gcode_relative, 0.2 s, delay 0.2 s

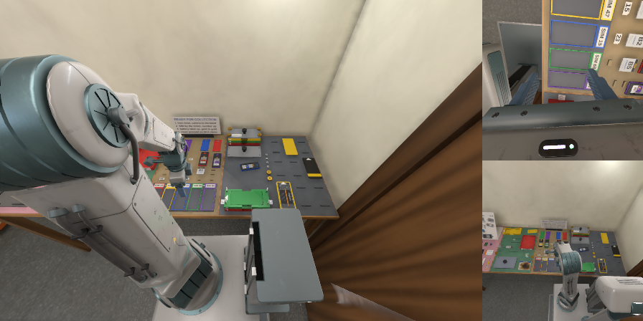R 147 -301 158, 7 1 -100, 15 -99 0, 77. Base. Head -91 47. Camera -76 71 704, -1 -68 -74, -100 2 0

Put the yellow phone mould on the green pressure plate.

G91 G1 X-0.5 Y0.1 Z-0.3
M100 (base) 6.8 0.0 0.2
